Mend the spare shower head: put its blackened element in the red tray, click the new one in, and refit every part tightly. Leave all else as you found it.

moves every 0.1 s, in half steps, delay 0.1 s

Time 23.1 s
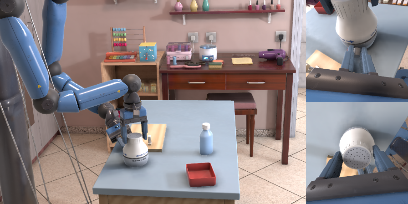C519 R474680662500600500404500472073e398627638 L468697676547550427412535467018e378626746

R500500500500608500500
R500500500500608500500
R500500500498610501500
R500500500498610501500
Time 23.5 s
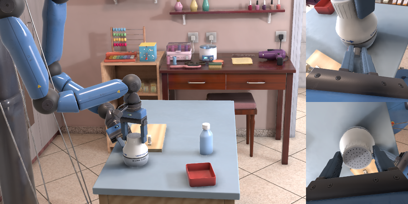C519 R474680662500600500421500561073e398627638 L468697676547550427412535467018e378626746

R500498500500610500500
R500498500500610500500
R500500500500610500500
R500500500500610500500
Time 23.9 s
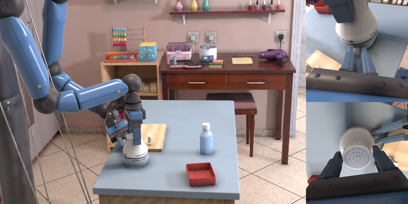C519 R474680662499600500482500598073e399626638 L468697676547550427412535467018e378626746

R500500500500608500500
R500500500500608500500
R500500500500610500500
R500498500500610500500
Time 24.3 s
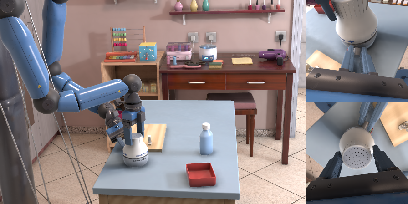C519 R474680662499600500561500580073e399626638 L468697676547550427412535467018e378626746

R500498500499610498500
R500500500499610498500
R498500501500602500500
R500500500500564500500
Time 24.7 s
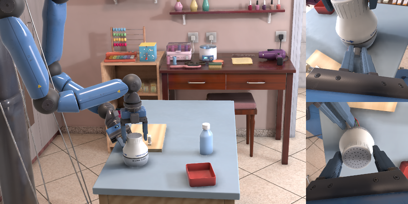C519 R474680662500600500600500508073e398627638 L468697676547550427412535467018e378626746

R500500500500522500500
hold
R499500498500500500475
hold
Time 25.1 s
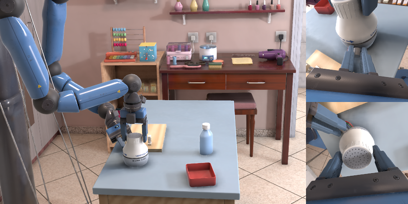C519 R474680662500600500598500479073e398627638 L468697676547550427412535467018e378626746

R500498500
hold
hold
hold
hold
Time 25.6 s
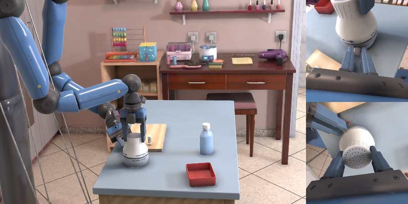C519 R474680662500600500598500479060e398627638 L468697676547550427412534467018e378626746

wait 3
R501498502
hold
hold
R501498502500454500500
R500496500500406500500
R498496501503390500500
R498498501503392500500
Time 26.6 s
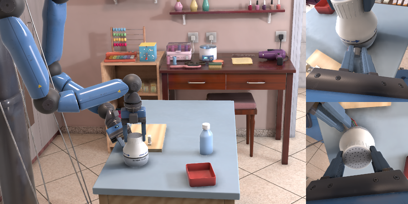C519 R474680662500600499599500514060e399626638 L468697676547550427412534467018e378626746

R498496501501390502500
R500496500500390500500
R501496502501390502500
R500498500501392502500
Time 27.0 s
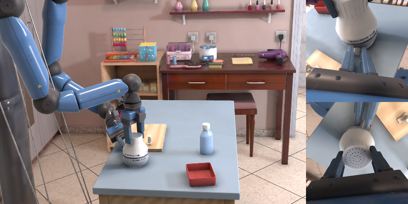C519 R474680662500600500556500583060e398627638 L468697676547550427412534467018e378626746

R498496501501390502500
R498496501501390502500
R500496500501390502500
R500496500501390502500
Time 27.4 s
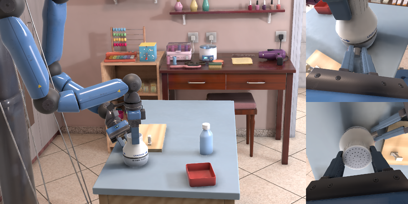C519 R474680663500600500476500597060e399626638 L468697676547550427412534467018e378626746

R500496500500390500500
R500496500500392500500
R500496500501392502500
R500496500501390502500
